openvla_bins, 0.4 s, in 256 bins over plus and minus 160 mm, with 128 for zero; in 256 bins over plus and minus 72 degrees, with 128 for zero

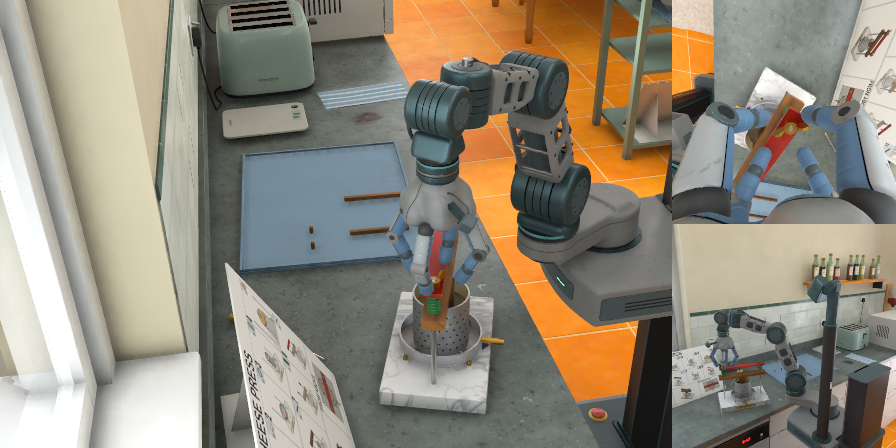R 150 66 1320, 5 84 53, -90 -19 39, 55, tips 0 -37 158, 42 0 159, 0 37 157, -37 0 157. Base. Camera 1927, -6 -84 -53

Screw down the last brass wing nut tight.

124 132 122 127 116 120 88 128 128 128 124 128 127 128 128 128 128 128 128 128 128 128
